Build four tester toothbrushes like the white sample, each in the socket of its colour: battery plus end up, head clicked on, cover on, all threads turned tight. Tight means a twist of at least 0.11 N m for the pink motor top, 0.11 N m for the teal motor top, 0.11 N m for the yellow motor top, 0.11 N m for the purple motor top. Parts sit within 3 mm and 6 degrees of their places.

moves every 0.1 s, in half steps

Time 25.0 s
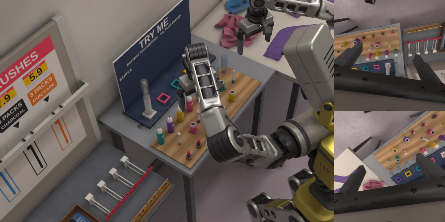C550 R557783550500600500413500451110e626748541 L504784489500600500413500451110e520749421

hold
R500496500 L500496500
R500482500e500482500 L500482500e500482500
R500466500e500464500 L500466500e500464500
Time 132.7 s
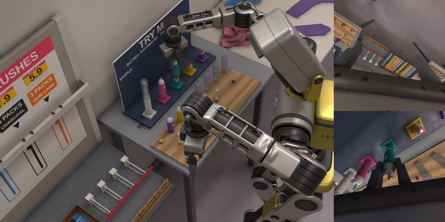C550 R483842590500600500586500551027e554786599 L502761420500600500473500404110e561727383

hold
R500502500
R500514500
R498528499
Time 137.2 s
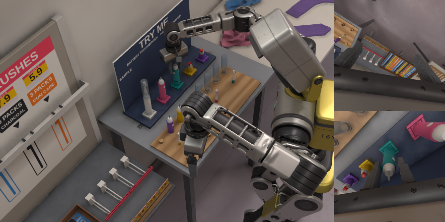C550 R482849590500600500416500445036e554790599 L502761420500600500473500404110e561727383

R500498500500394500500
R500500500500394500500
R500500500500394500500
R500500500500396500500e500496500
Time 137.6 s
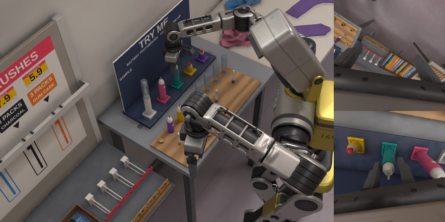C550 R482849590500600500482500402036e554790599 L502761420500600500473500404110e561727383

R500502500500396500500
R500500500500394500500
R500500500500394500500
R500500500500394500500e500494500
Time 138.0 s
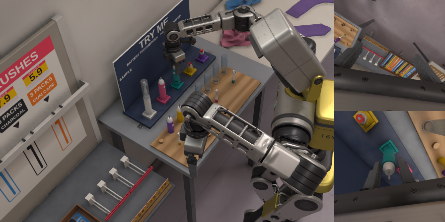C550 R482849590500600500558500419036e554790599 L502761420500600500473500404110e561727383

R500500500500394500500
R500500500500394500500
R500500500502394501500
R500500500502394501500
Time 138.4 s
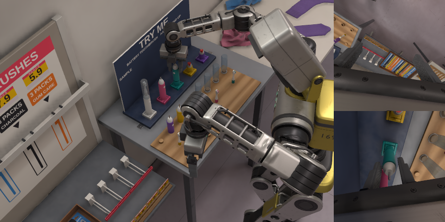C550 R482849590500600500599500487036e554789598 L502761420500600500473500404110e561727383

R500500500500394500500e500496500
R500500500500410500488
R497500500500484500500
R500500500500564500500
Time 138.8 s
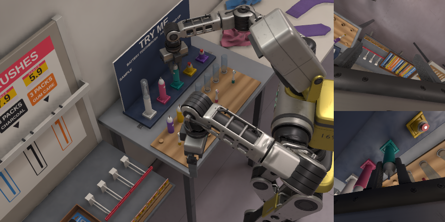C550 R482849590500600500593500537027e554789598 L502761420500600500473500404110e561727383

R500500500500600500500e500498500
R500500500500606500496
R500500500500606500500
R500500500500606500500e500500500
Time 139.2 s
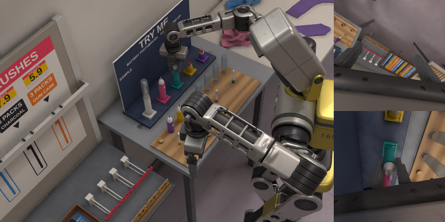C550 R482849590500600500592500461027e554789598 L502761420500600500473500404110e561727383

R501500498498606499500
R501500498498606499500
R501500498498606499500e500498500
R501500498498606499500
